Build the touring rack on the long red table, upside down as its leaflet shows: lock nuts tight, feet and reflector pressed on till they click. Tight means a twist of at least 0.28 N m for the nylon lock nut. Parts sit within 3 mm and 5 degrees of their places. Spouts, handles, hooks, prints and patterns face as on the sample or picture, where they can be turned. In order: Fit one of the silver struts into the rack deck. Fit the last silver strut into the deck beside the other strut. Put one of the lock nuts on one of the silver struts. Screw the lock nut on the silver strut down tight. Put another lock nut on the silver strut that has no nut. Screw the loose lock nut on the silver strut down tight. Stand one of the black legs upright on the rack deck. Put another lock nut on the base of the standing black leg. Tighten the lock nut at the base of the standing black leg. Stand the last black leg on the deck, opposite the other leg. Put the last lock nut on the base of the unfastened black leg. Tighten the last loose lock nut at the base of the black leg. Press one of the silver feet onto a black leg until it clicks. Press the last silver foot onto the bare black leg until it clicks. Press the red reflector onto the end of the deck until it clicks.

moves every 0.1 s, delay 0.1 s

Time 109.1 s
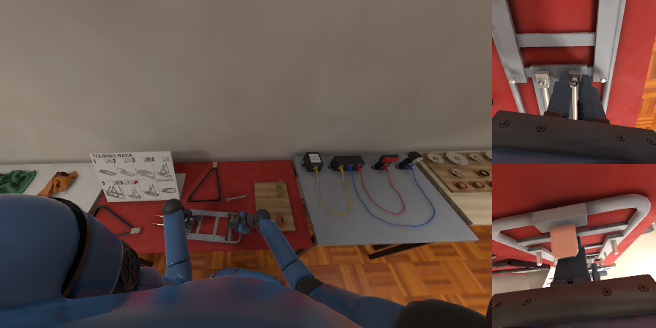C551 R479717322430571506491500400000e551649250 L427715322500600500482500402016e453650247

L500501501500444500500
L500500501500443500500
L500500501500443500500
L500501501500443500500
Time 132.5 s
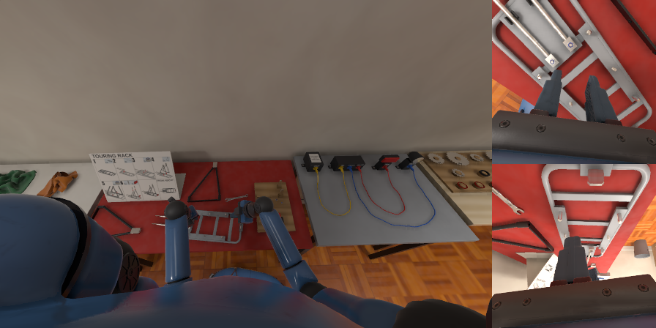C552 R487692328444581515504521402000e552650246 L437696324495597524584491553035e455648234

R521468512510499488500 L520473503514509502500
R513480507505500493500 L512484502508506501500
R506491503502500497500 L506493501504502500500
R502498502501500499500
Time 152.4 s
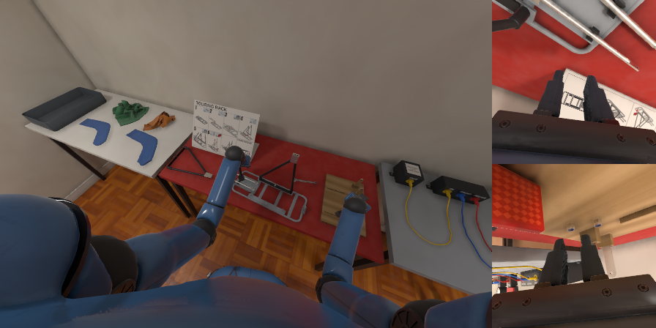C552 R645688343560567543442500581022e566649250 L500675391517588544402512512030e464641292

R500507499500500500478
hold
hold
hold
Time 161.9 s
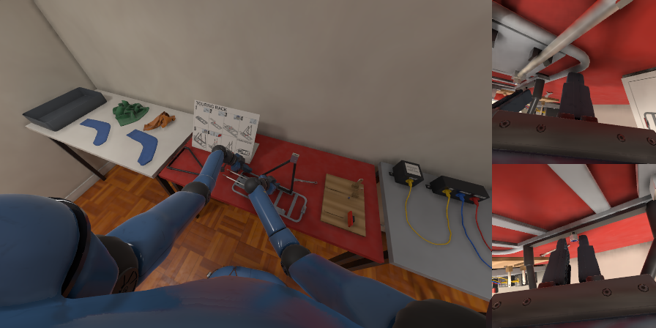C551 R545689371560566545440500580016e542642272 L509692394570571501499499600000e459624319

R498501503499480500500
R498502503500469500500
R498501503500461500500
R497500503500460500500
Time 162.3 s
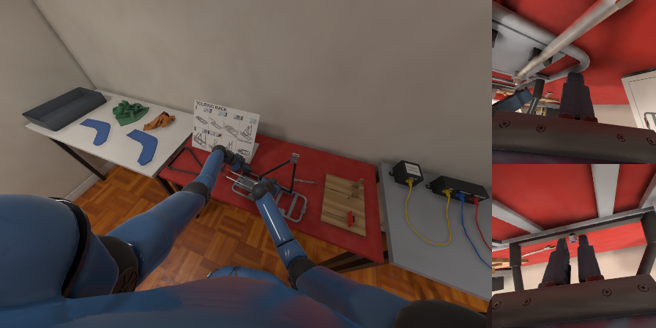C551 R544689371541567562416500555016e547646263 L510692394570571501499500600000e459624319

R497500502500463500500
R497501502500467500500
R497501501501472500500
R498500501501477500484
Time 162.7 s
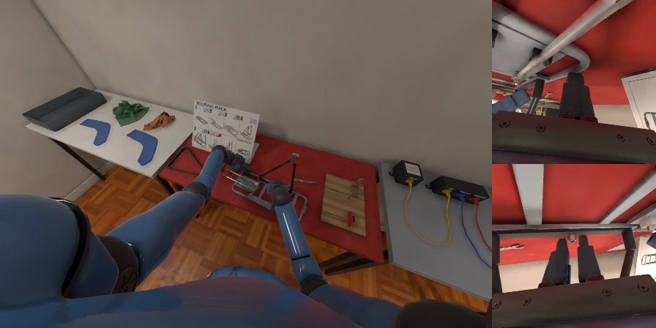C551 R543689372500567575400500500016e555650249 L510692394570571501499499600000e459624319

R499500501500487500500
hold
R499501501500499500500
R499502501500501500500
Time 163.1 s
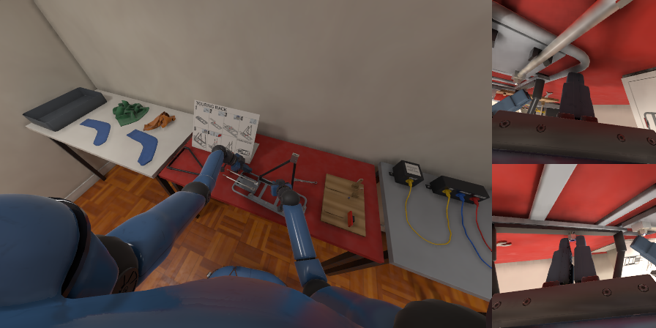C551 R543689372491566575401500489009e556650249 L509692394570571501499499600000e459624319

R500502501499512500500
R501502501499525500500
R502502501499532500500
R502502500499535501500
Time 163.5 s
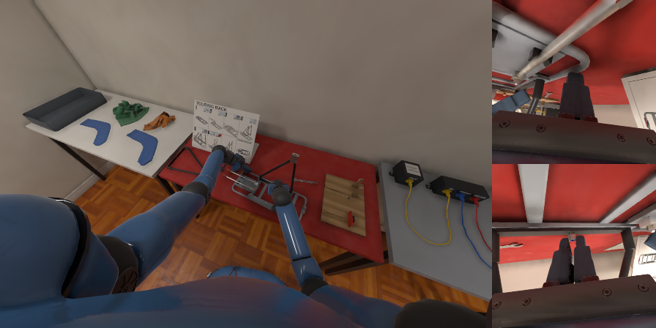C551 R543689372510566574401501513009e554650250 L510692394570571501499499600000e459624319

R502502500500538501500
R503502500500541501500
R502502499500537501500
R502501499500529500510
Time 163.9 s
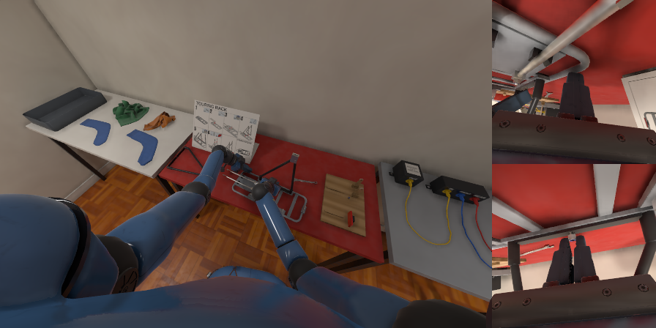C551 R544689371549566557424501565009e547646262 L510692394570571501499499600000e459624319

R501501499500518500507
R501501500500508501500
hold
hold
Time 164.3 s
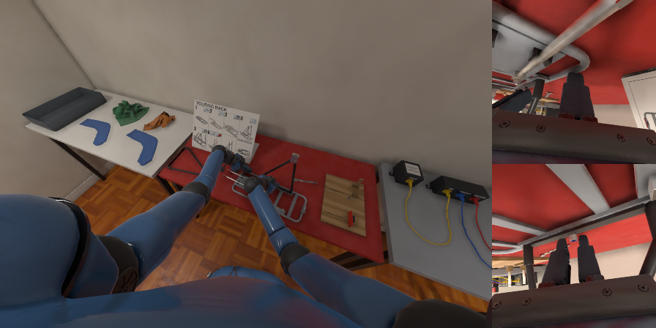C551 R545689371560567544440500580016e541642272 L510692394570571501499500600000e459624319

R499501502500492500500
R499501502500479500500
R499502503500468500500
R498501503500461500500
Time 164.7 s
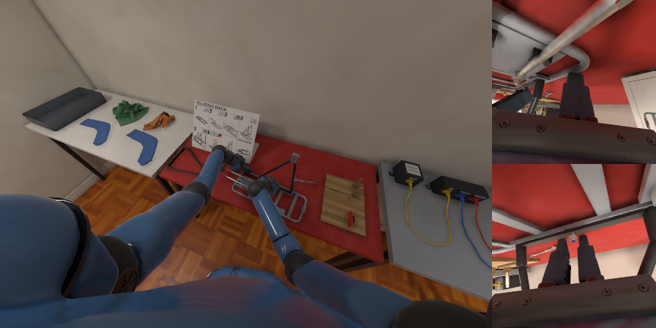C552 R545689371549567556425500566016e544644267 L510692394570571501499500600000e459624319

R497501502500461500500
R497500502500464500500
R497500502500467500500
R497500502501471500500
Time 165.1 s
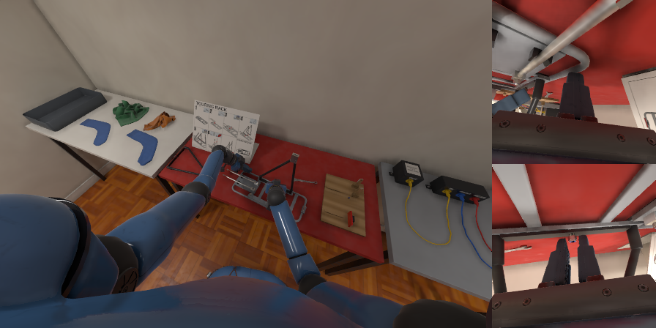C551 R543689372512567573401500516016e553649252 L509692394570571501499499600000e459624319

R498501501501477500484
R499500501500487500500
R499501501
hold
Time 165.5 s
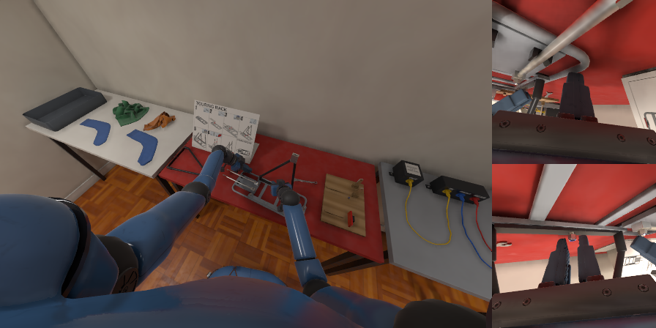C551 R543689372491566574401500489010e556650249 L509692394570571501499499600000e459624319

hold
hold
R499502501500501500500
R500502501499512500500
R501503501499525500500
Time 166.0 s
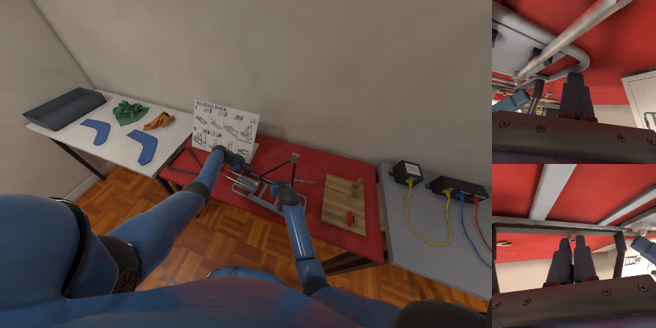C551 R543689372497566575400500496009e555650249 L509692394570571501499499600000e459624319

R501503501499532500500
R502503500499535500500
R502503500500538501500
R503503500500541501500
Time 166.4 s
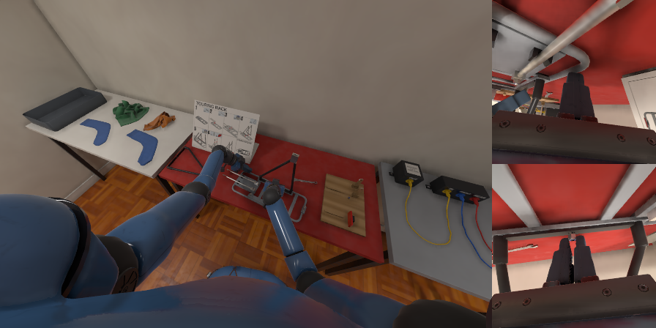C551 R544689371530566568408501539009e552649254 L510692394570571501499499600000e459624319

R502502499500537501500
R502502499500529501500
R501501499500518500500
R501501500500508500500
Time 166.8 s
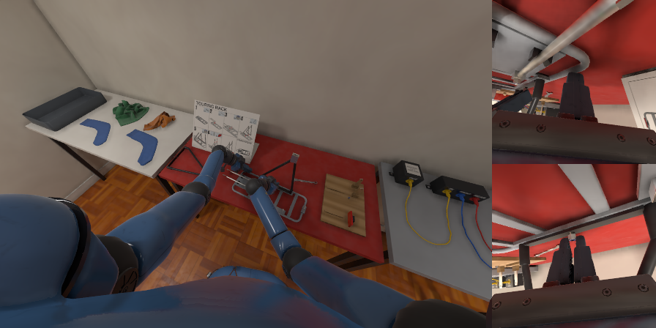C552 R545689371559566546438500579009e542642271 L510692394570571501499500600000e459624319

hold
hold
R501501500500501500510
R501501500500501500507
hold
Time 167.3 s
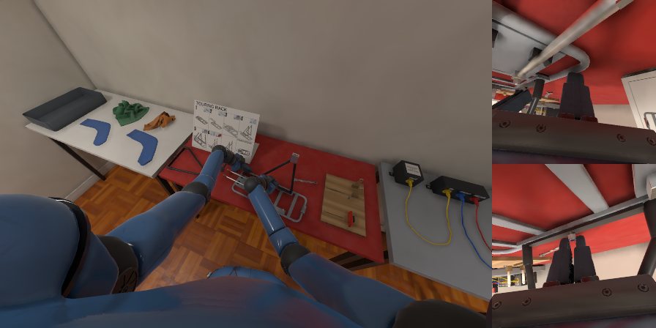C551 R545689371560566545440500580009e541642272 L510692394570571501499500600000e459624319

hold
R500501501500500500500
hold
R499501502500497500500
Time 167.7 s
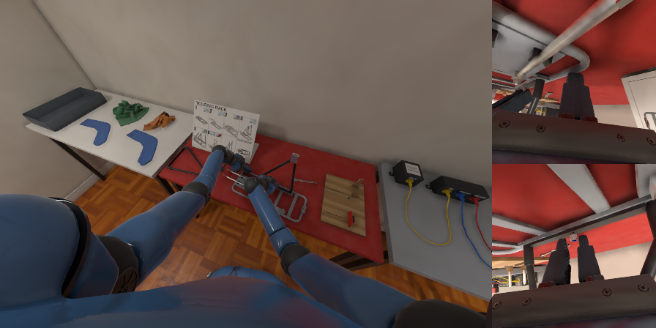C551 R545689371560566545440500580016e541642272 L509692394570571501499499600000e459624319

R499500502500486500500
R499501502500474500500
R498502502499464500500
R497501503500460500500
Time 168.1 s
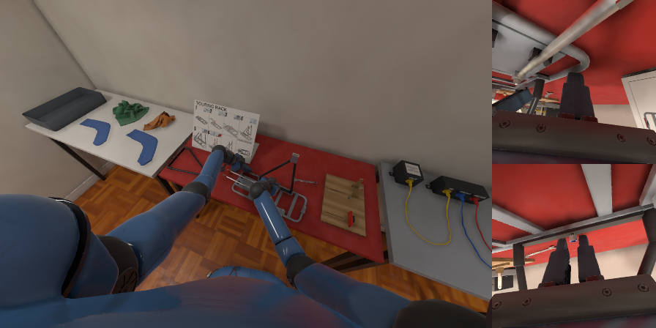C551 R544689371541567562416501554016e548647260 L510692394570571501499499600000e459624319

R497500503500462500500
R497501502500465500500
R497501501500469500500
R498500501501474500500
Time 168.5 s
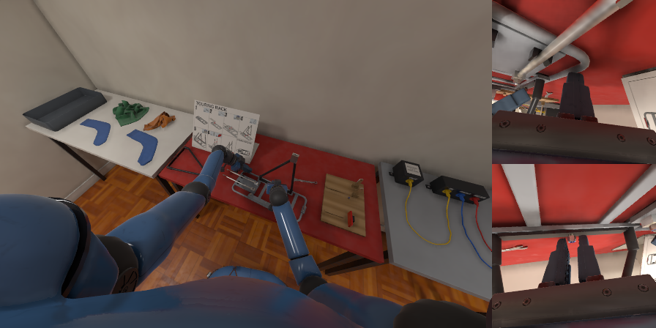C551 R543689371507567574400500510016e554649251 L510692394570571501499499600000e459624319

R498500501501482500484
R499500501500491500500
hold
hold
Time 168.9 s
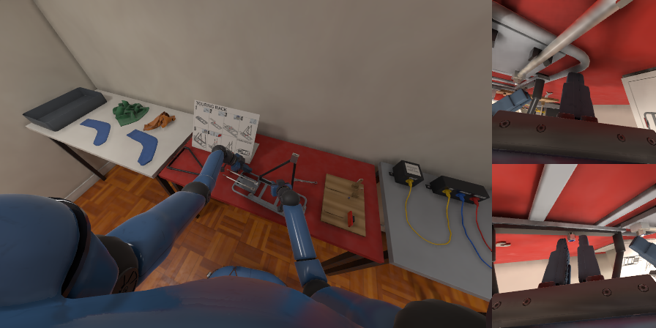C551 R542689371491566574401500488016e556650249 L509692394570571501499499600000e459624319

hold
hold
R499502501499507500500
R500502501499519500500
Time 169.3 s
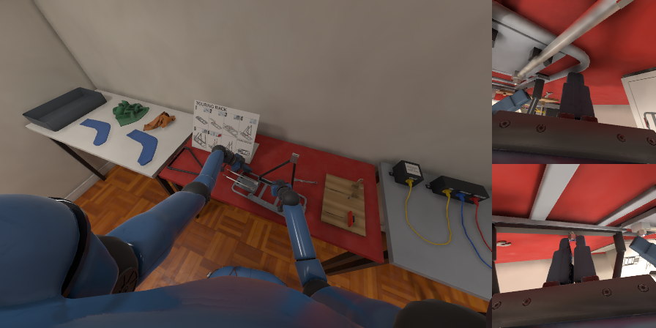C551 R543689371492566574401500489009e556650249 L509692394570571501499499600000e459624319

R501503501499529500500
R502503501500534500500
R502503500500536501500
R503503500500539501500
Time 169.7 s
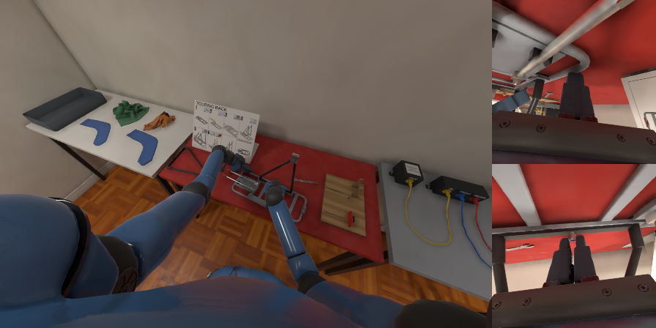C551 R544689371525566571405501532009e553649253 L510692394570571501499499600000e459624319

R503502499500541501500
R502502499500534501500
R502501499500524501510
R501501500500512501507
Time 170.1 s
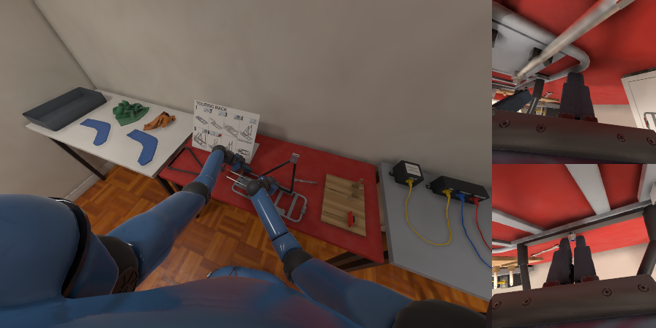C552 R545689371557566549435501576009e544644268 L510692394570571501499500600000e459624319

R501501500500504500500
hold
hold
hold
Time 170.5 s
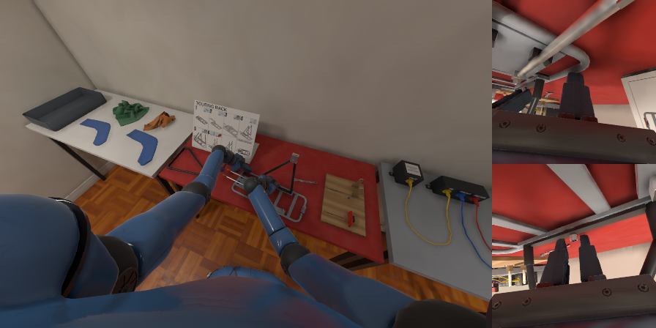C551 R545689370560566545440500580016e541642272 L509692394570571501499499600000e459624319

R499501502500497500500
R499501502500486500500
R499501503500474501500
R498502503500464501500
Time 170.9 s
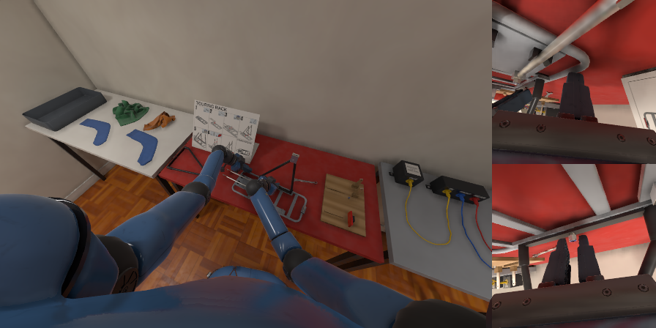C552 R544689371549567556425500566016e546645265 L510692394570571501499500600000e459624319

R497501503500460500500 L500506500
R497500502500462500500
R497500502500465500500
R498501501500469499500
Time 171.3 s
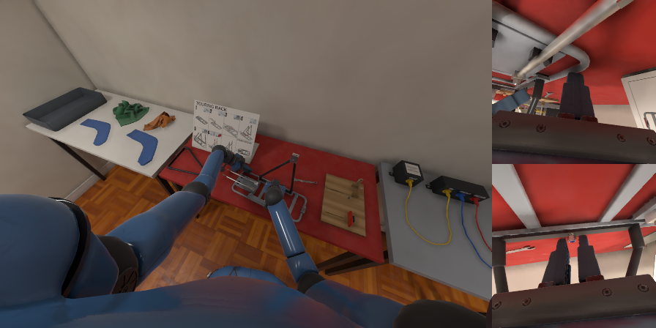C551 R543689371511567573401500516016e554649251 L510692394570571501499499600000e459623319

R498501501501474500500
R498500501501482500484
R499500501500492500500
hold
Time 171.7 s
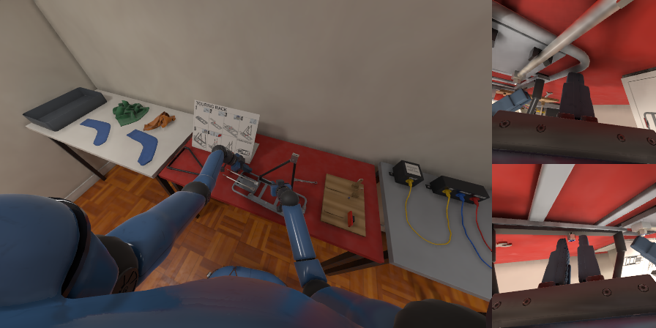C551 R542689371491566574401500489016e556650249 L509692394570571501499500600000e459623319

hold
hold
hold
R500502501499506500500
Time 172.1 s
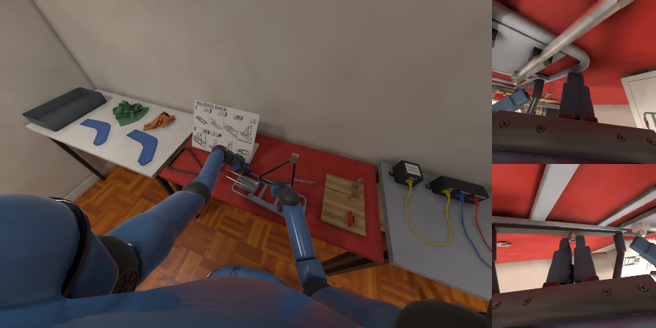C551 R543689371492566574401500489009e556650249 L509692394570571501499499600000e459623319

R501502501499519500500
R501503501499529500500
R502503501500534500500
R502503501500536501500
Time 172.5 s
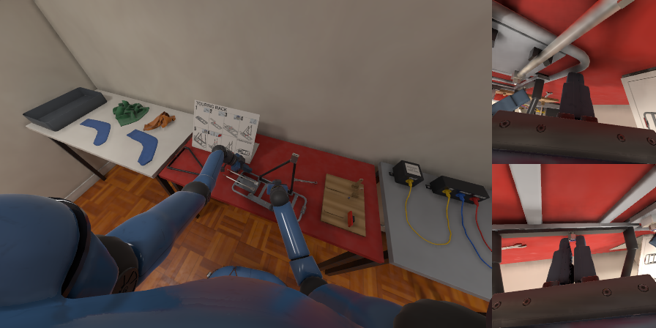C551 R543689371515567573402501520009e554649250 L510692394570571501499499600000e459623319

R503503500500539501500
R503502500500540501500
R502502499500534501500
R502501499500524501500
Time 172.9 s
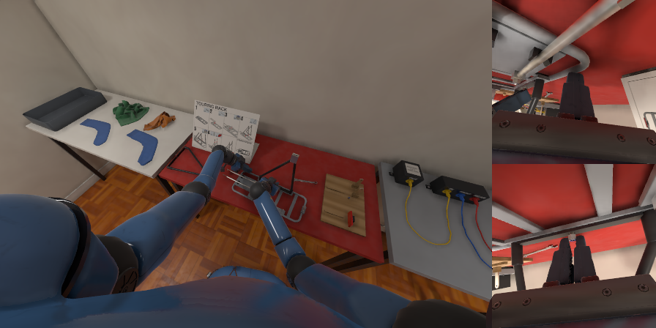C551 R544689371553566553428501570009e546645264 L510692394570571501499499600000e459623319

R502501500500512501500
R501501500
R501501500500501500500
hold
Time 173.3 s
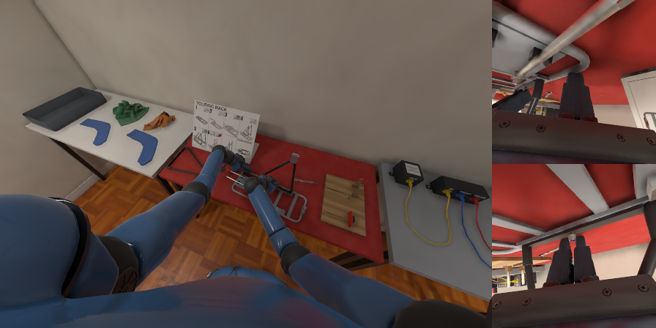C551 R544689371559567545439500580009e542642272 L510692394570571501499500600000e459623319

R501501500500501500510
R501501500500501500507
hold
hold
hold
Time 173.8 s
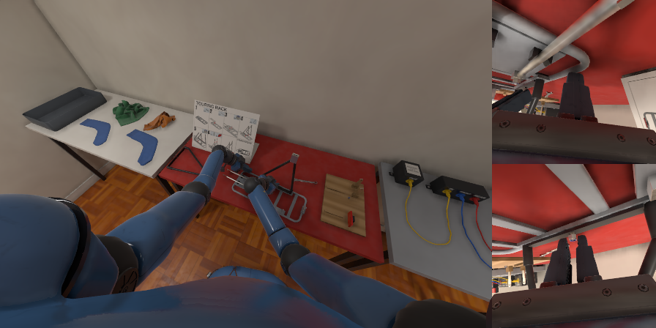C551 R545689370560566545440500580016e541642272 L510692394570571501499500600000e459623319

hold
R500501502500497500500
R499501502500486500500
R498501502500474500500
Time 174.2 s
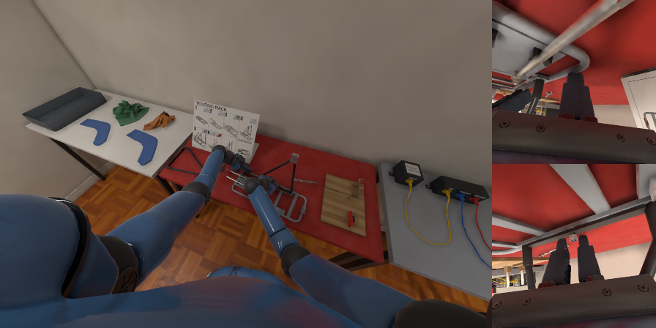C551 R545689371558566547437500577016e542642271 L510692394570571501499500600000e459623319

R498502502499464500500
R498502503500460500500
R497501503500462500500
R497500502500465500500
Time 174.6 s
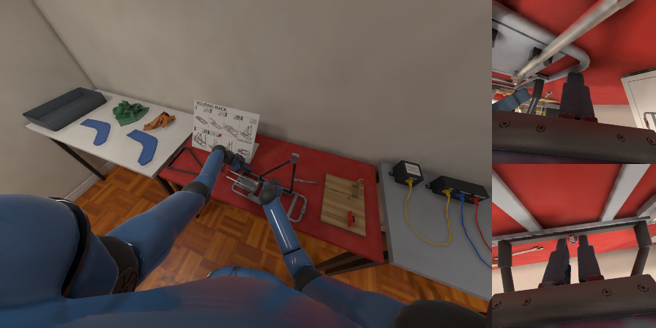C551 R543690371526567570406500534016e550648256 L509692394570571501499499600000e459623319

R497500501500469500500
R498500501501474500500
R499500502501482500484
R499501501500492500500
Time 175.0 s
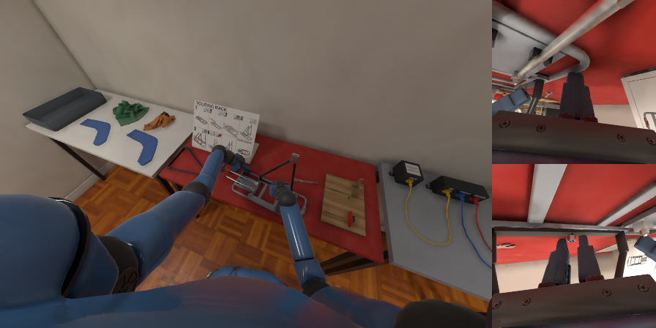C551 R542689371493566575400500490016e556650248 L510692394570571501499499600000e459623319

hold
hold
hold
hold
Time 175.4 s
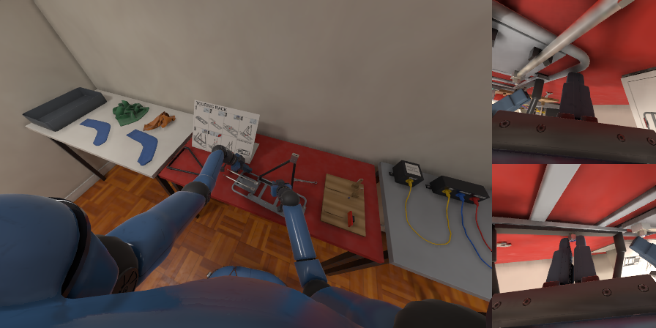C551 R542689371492566574401500489009e556650248 L509692394570571501499499600000e459623319

R499502501499506500500
R500502501499518500500
R501502501499529500500
R502502501499534501500
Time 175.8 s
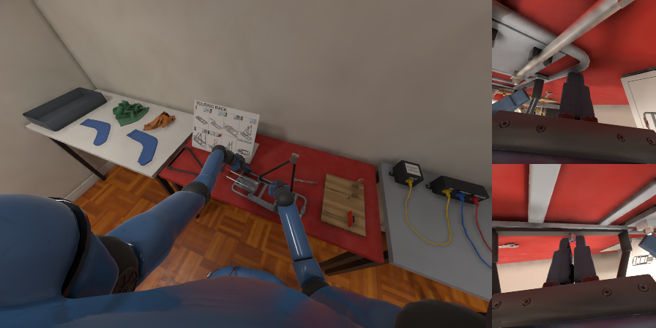C551 R543689371510567574401501513009e554649250 L510692394570571501499499600000e459623319

R502502500500536501500
R502502500500540501500
R503502499500540501500
R502501499501533501500
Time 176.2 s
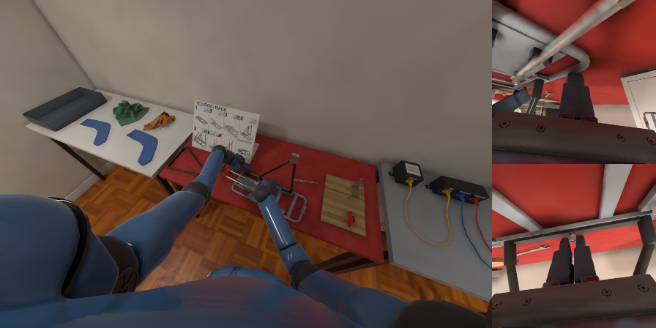C551 R544689371545567560419501559009e548647260 L510692394570571501499499600000e459623319

R502501499501524500510
R501501499500513500507
hold
R501501500500501501500
